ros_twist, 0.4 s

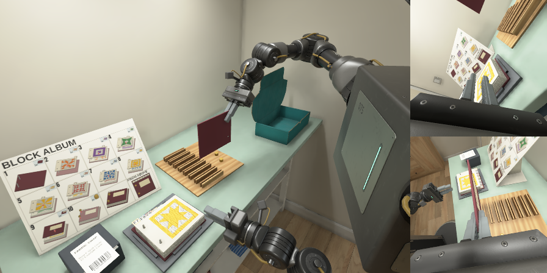R 482 -285 259, 34 64 -70, 88 -47 0, 4. L 460 17 90, 95 -31 -4, -10 -19 -98, 14. Base. Camera 299 459 620, 30 -82 -50, -95 -32 -5

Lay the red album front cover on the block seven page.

right_twist: {linear: {x: -0.005, y: 0.101, z: 0.097}, angular: {x: 0.45, y: -0.14, z: 0.33}}
right_gripper: {position: 0.000}
left_twist: {linear: {x: 0.017, y: -0.013, z: 0.120}, angular: {x: -0.47, y: 0.18, z: -0.51}}
left_gripper: {position: 0.014}
cmd_vel: {linear: {x: 0.000, y: 0.000}, angular: {z: 0.000}}
